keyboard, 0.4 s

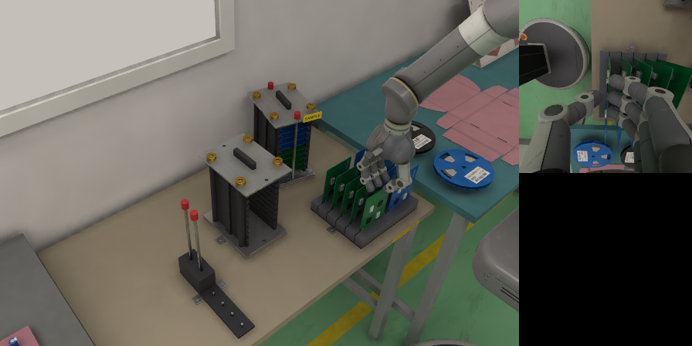R 333 869 956, 0 100 0, -63 0 77, 8, tips 0 -17 174, 30 14 177, 0 14 177, -30 14 177. Base. Camera 1826, 1 66 75, 100 -1 0

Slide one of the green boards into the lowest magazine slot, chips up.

> a1 f2 w1 x2 thumb 0 2 0
